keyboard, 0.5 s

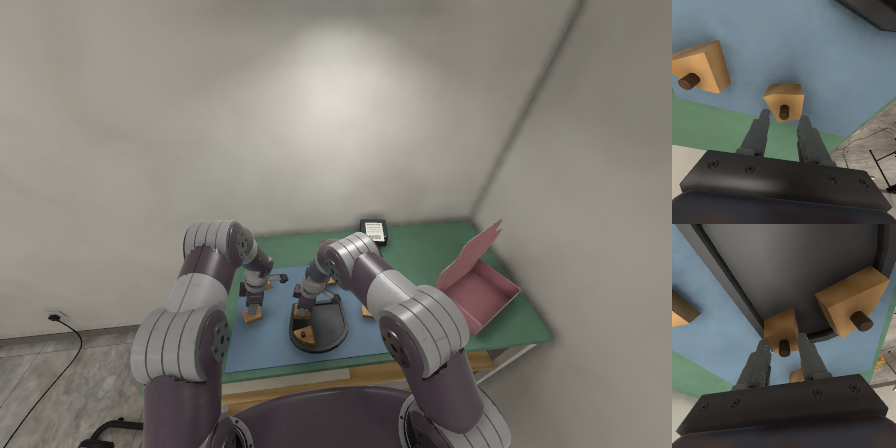R -118 803 419, -30 95 3, -9 1 -100, 40. L -286 784 415, -30 95 -6, 22 0 -98, 40. Base. Camera 869, 0 69 72, 100 0 0

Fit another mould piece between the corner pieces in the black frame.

R> d6 r29 w3 e1 L> a6 f21 s1 x35
